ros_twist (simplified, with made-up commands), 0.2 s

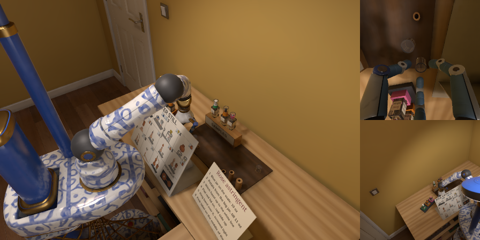R 478 240 53, 1 -1 -100, -98 20 -1, 43, tips 0 -29 147, 26 15 147, -25 14 147. Base. Camera 217 -645 978, 19 71 -68, 96 -29 -4

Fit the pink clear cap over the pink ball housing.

twist: {linear: {x: 0.004, y: 0.001, z: -0.051}, angular: {x: 0.00, y: 0.00, z: 0.00}}
gripper: {position: 0.035}
thumb: {thumb_x: 0.000, thumb_y: 0.018, thumb_z: 0.000}
index: {index_x: -0.012, index_y: -0.004, index_z: 0.000}
middle: {middle_x: 0.012, middle_y: -0.004, middle_z: 0.000}
cmd_vel: {linear: {x: 0.000, y: 0.000}, angular: {z: 0.00}}
